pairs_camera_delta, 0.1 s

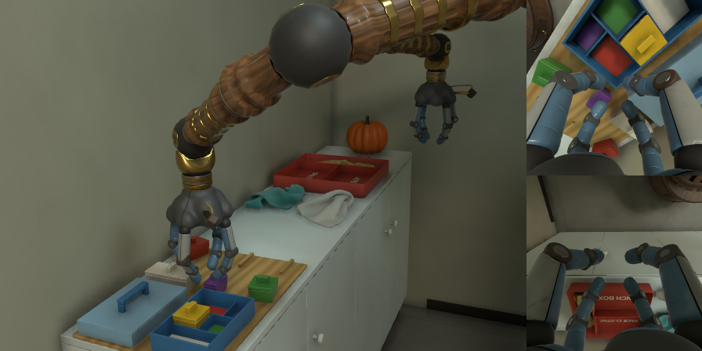R 544 -124 1850, 4 95 29, -94 13 -31, 51, tips 0 -35 179, 35 0 179, 0 35 179, -35 0 179. L -123 193 1200, 4 95 30, -43 28 -86, 41, tips 0 30 179, 31 0 179, 0 -31 179, -31 0 179. Base. Camera 1391, -4 -96 -29

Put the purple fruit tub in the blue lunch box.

R: position x=+0 y=+0 z=+0 rotation rx=-0.1 ry=+0.0 rz=+0.1 grip=+1 thumb thumb_x=+0 thumb_y=+0 thumb_z=+0 index index_x=+0 index_y=+0 index_z=+0 middle middle_x=+0 middle_y=+1 middle_z=+0 ring ring_x=+0 ring_y=+0 ring_z=+0 | L: position x=+7 y=-9 z=+29 rotation rx=+0.1 ry=+0.0 rz=+0.0 grip=+1 thumb thumb_x=+0 thumb_y=+0 thumb_z=+0 index index_x=+0 index_y=+0 index_z=+0 middle middle_x=+0 middle_y=+0 middle_z=+0 ring ring_x=+0 ring_y=+0 ring_z=+0 | base forward=+0 left=+0 turn_left=+0.0
